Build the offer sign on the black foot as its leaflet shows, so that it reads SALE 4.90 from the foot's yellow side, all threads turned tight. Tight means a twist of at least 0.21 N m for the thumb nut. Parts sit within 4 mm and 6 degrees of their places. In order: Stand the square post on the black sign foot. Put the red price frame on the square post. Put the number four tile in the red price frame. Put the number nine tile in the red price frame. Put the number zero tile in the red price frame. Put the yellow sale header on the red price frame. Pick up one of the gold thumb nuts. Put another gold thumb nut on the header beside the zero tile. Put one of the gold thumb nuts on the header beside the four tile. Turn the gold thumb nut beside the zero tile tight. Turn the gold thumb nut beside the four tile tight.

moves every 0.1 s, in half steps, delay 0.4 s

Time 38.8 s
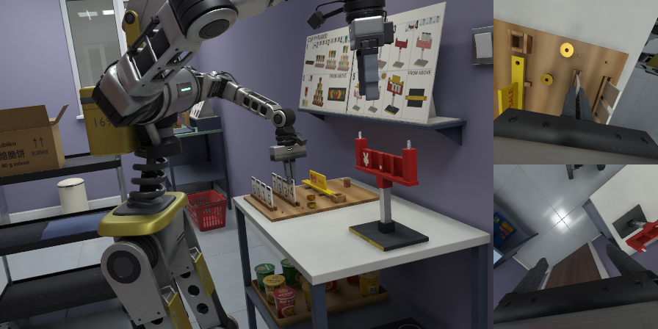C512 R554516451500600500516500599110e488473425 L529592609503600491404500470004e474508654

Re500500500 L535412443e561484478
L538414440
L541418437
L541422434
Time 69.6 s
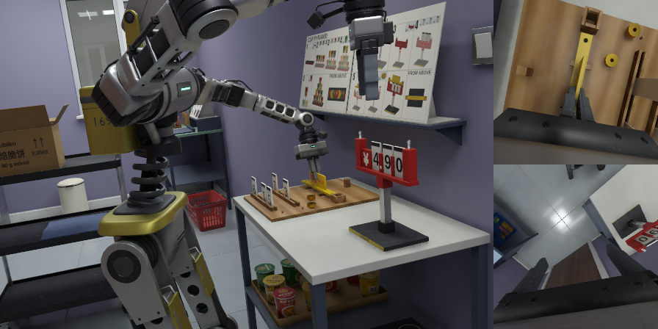C512 R554516451500600500516500599110e488473425 L555600641510594467405500470005e485517649

L502444496
L502418487
L504402478
L508396466
L510398457
L513402448
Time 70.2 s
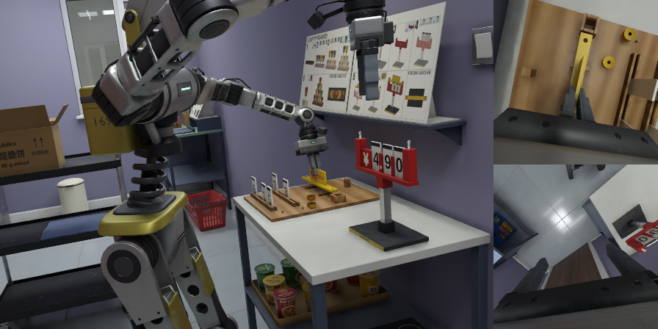C512 R554516451500600500516500599110e488473425 L555595641510594468405500470005e483514650

L513408443
L517412434
L517416429
L519422425
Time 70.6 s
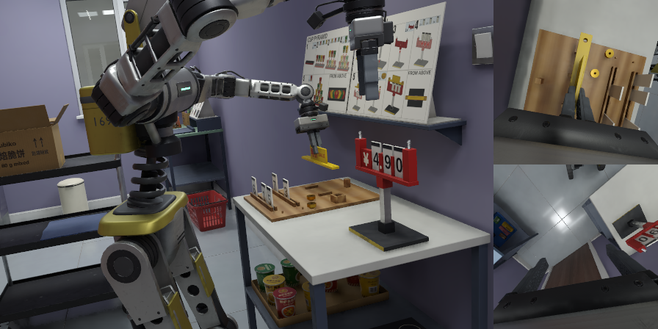C512 R554516451500600500516500599110e488473425 L556576635510594468405500470005e479509652

L519426422e544492483
L519430416e550488477
L521434412
L523440408
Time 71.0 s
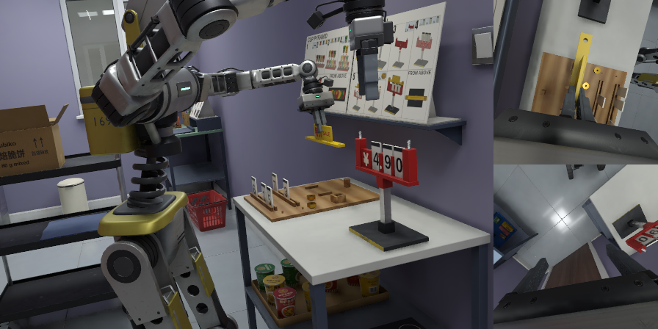C512 R554516451500600500516500599110e488473425 L560553620510594468405500470005e483508651

L524446407
L524452404
L524458401
L525466398e559480443
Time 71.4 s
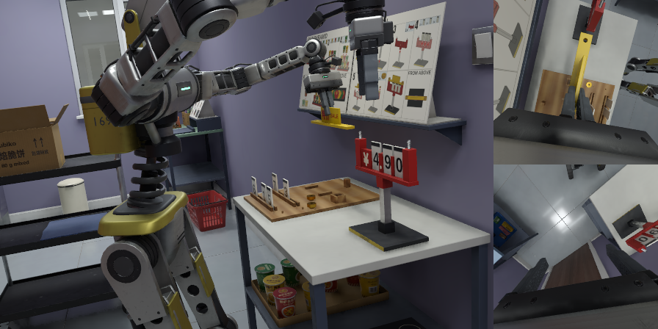C512 R554516451500600500516500599110e488473425 L564538602510594468405500470005e494506645

L525474395e556476437
L526482394499502499500
L526492394
L526502394
